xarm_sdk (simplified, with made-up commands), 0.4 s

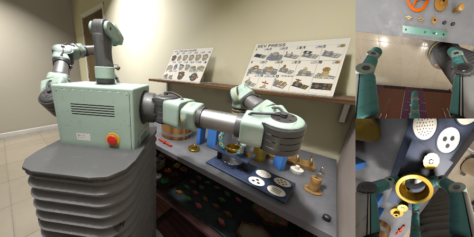R 139 -509 893, 2 -1 -100, -72 69 -2, 71, tips 0 -46 146, 34 21 146, -37 24 147. L 559 291 1095, 0 0 -100, 0 -100 0, 142, tips 0 82 147, 71 -41 147, -71 -41 147. Base. Camera -539 -323 1213, 95 10 -28, 11 -99 4
right.set_servo_cartesian([139.4, -509.0, 893.3, -179.0, 0.2, -133.7])
right.set_gripper_position(424)
right.move_thumb(0.0, -46.2, 146.3)
right.move_index(34.5, 21.0, 146.4)
right.move_middle(-36.8, 23.6, 147.0)
left.set_servo_cartesian([559.3, 291.3, 1095.1, -179.9, 0.1, 0.0])
left.set_gripper_position(850)
left.move_thumb(0.0, 82.0, 146.6)
left.move_index(71.1, -41.1, 146.5)
left.move_middle(-71.1, -41.0, 146.5)
base.move(0.0, 0.0, 0.0)

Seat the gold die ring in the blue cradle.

right.set_servo_cartesian([139.4, -509.1, 893.7, -179.0, 0.2, -133.7])
right.set_gripper_position(522)
right.move_thumb(0.0, -51.9, 146.2)
right.move_index(43.5, 25.6, 146.4)
right.move_middle(-45.4, 27.2, 146.5)
left.set_servo_cartesian([559.4, 291.4, 1095.0, -179.9, 0.1, 0.0])
base.move(0.1, 0.0, 0.0)
